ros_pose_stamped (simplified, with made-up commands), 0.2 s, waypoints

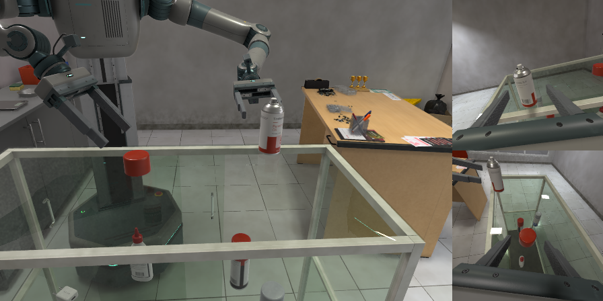R 703 -58 972, 43 54 -72, 77 -64 -1, 88. L 698 352 972, 92 -32 -23, -35 -93 -8, 98. Camera 1392 -116 1233, -81 41 -42, 44 90 2
right_pose: {position: {x: 0.7035, y: -0.0582, z: 0.9721}, orientation: {x: -0.841, y: -0.393, z: -0.333, w: 0.163}}
right_gripper: {position: 0.0880}
left_pose: {position: {x: 0.6984, y: 0.3519, z: 0.9723}, orientation: {x: 0.766, y: -0.163, z: 0.616, w: 0.079}}
left_gripper: {position: 0.0980}

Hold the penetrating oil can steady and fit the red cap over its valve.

right_pose: {position: {x: 0.7031, y: -0.0605, z: 0.9648}, orientation: {x: -0.832, y: -0.404, z: -0.342, w: 0.168}}
right_gripper: {position: 0.0850}
left_pose: {position: {x: 0.7229, y: 0.3468, z: 0.9657}, orientation: {x: 0.772, y: -0.098, z: 0.623, w: 0.078}}
